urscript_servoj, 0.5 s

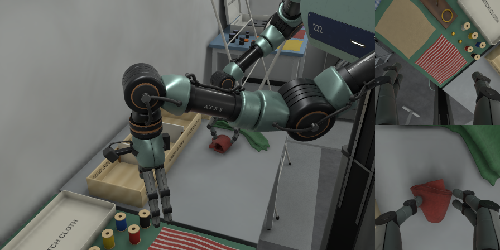R joints -38 43 98 42 -60 -135, 192 -443 44, -6 3 -100, -76 65 6, 56, tips 0 -37 145, 12 36 147, -12 36 147. L joints 45 -17 64 -13 -109 98, 613 96 312, 0 0 -100, 0 -100 0, 126, tips 0 75 145, 12 -74 147, -12 -74 147. Torso joints 940. Base. Camera 733 662 800, -29 -82 -50, -94 34 -1
servoj([-0.6703, 0.7568, 1.7071, 0.7342, -1.0532, -2.3494]) # right
rq_move(142) # right
set_thumb([0.000, -0.037, 0.145]) # right
set_index([0.012, 0.036, 0.147]) # right
set_middle([-0.012, 0.036, 0.147]) # right
servoj([0.7788, -0.2914, 1.1123, -0.2183, -1.9057, 1.7062]) # left
rq_move(0) # left
set_thumb([0.000, 0.075, 0.145]) # left
set_index([0.012, -0.074, 0.147]) # left
set_middle([-0.012, -0.074, 0.147]) # left
set_torso([0.940])
set_base([0.000, 0.000, 0.0000])

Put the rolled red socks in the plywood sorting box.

servoj([-0.7902, 0.6237, 1.7790, 0.2788, -0.8191, -2.1322]) # right
rq_move(138) # right
set_thumb([0.000, -0.038, 0.146]) # right
set_index([0.012, 0.037, 0.147]) # right
set_middle([-0.012, 0.037, 0.147]) # right
servoj([0.7795, -0.2915, 1.1106, -0.2184, -1.9047, 1.7066]) # left
set_base([0.000, 0.000, 0.0001])
